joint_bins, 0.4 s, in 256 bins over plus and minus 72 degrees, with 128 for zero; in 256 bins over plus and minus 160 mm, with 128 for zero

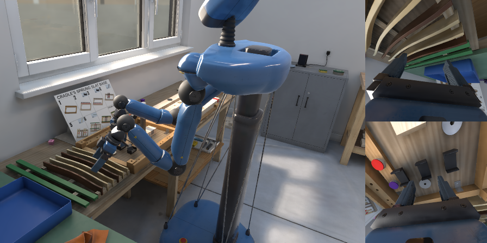R joints -46 42 74 1 -111 -35, 484 212 53, 4 6 -100, -99 15 -3, 58. L joints 40 1 140 0 -106 0, 386 475 102, 44 38 -82, -65 76 0, 94. Torso joints 529. Base. Camera -389 1230 790, 40 -82 -41, -88 -47 7

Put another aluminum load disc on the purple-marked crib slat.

126 140 104 127 134 117 157 128 128 128 128 128 128 255 128 128 128 128
